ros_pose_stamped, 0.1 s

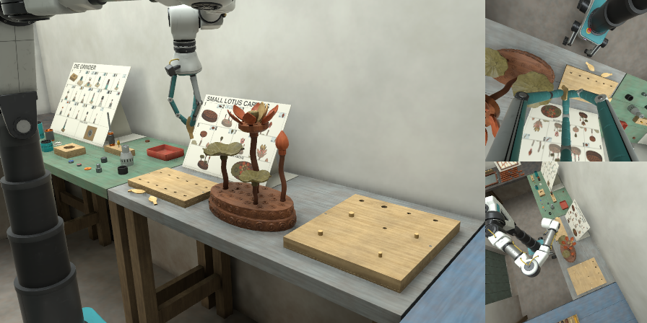R 416 -181 268, 8 14 -99, 10 98 14, 1, tips 0 -13 199, 4 2 200, -4 1 200. Base. Camera -304 -1208 543, 63 71 -31, 74 -68 -4
pose: {position: {x: 0.4157, y: -0.1814, z: 0.2682}, orientation: {x: 0.052, y: 0.996, z: 0.070, w: 0.036}}
gripper: {position: 0.0012}
thumb: {thumb_x: 0.0000, thumb_y: -0.0126, thumb_z: 0.1985}
index: {index_x: 0.0042, index_y: 0.0015, index_z: 0.1999}
middle: {middle_x: -0.0036, middle_y: 0.0014, middle_z: 0.2000}
base: {forward: 0.0000, left: 0.0000, turn_left: 0.000}

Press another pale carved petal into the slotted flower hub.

pose: {position: {x: 0.4407, y: -0.2354, z: 0.3248}, orientation: {x: 0.096, y: 0.989, z: 0.100, w: 0.043}}
gripper: {position: 0.0117}
thumb: {thumb_x: 0.0000, thumb_y: -0.0005, thumb_z: 0.1939}
index: {index_x: -0.0150, index_y: -0.0087, index_z: 0.1904}
middle: {middle_x: 0.0154, middle_y: -0.0087, middle_z: 0.1906}
